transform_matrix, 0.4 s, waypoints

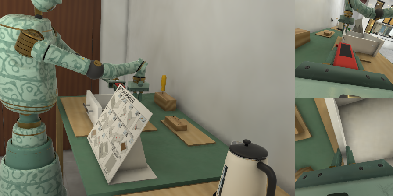R 589 -59 97, -3 -1 -100, -97 -22 3, 14. L 517 263 94, 22 -98 -3, -98 -22 1, 42. Base. Camera 378 -1788 644, 15 95 -28, 99 -13 7
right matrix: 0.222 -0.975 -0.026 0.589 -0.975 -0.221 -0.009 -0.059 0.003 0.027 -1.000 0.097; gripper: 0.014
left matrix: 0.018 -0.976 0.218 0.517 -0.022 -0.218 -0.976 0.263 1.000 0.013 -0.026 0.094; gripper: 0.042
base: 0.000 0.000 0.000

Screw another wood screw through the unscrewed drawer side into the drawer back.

right matrix: 0.222 -0.975 -0.022 0.588 -0.975 -0.222 -0.009 -0.060 0.004 0.023 -1.000 0.094; gripper: 0.001
left matrix: 0.018 -0.976 0.218 0.518 -0.021 -0.218 -0.976 0.259 1.000 0.013 -0.025 0.093; gripper: 0.032
